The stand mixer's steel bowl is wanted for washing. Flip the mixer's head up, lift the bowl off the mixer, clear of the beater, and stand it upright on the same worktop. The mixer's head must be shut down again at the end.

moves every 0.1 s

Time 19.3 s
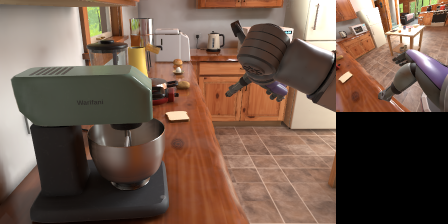C522 R551549406475567570594499535093t515490622i521603619m504605623r487605619l472601598e561527351

R501499500
R499499502501498500500t500504500i500497501m500496500r500496500l500498501
R496499505502495500500t500507500i500494502m500493500r500493500l500495503
R491498509504491499500t500510500i500491503m500490500r500490500l500493504
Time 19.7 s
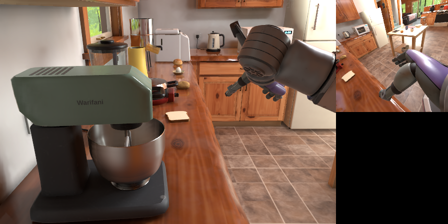C522 R549549407472566570592498539089t515495622i521599620m504600623r488600620l472598600e562527351

R487497512506487499500t500510500i500490503m500489500r500490500l500494503
R484496514507484498500t500511500i500489502m500489500r500490500l501493503
R482495514508483498500t500511500i500489501m500489500r500489500l501492503
R481495513509482497500t500510500i500489501m500489500r500489500l500491503
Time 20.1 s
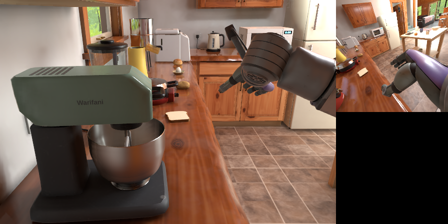C522 R542547412459560569581490557062t515509622i521585623m504586623r488586620l472589604e564530352

R482495512509482497500t500507500i500490500m500489500r500489500l500490503
R483495511509482497500t500506500i500495500m500495500r500496500l500491502
R483495510509482497500t500505500m500495500r500496500l500498501
R483496508510482497500t500502500i500499500m500499500r500497500l500497501
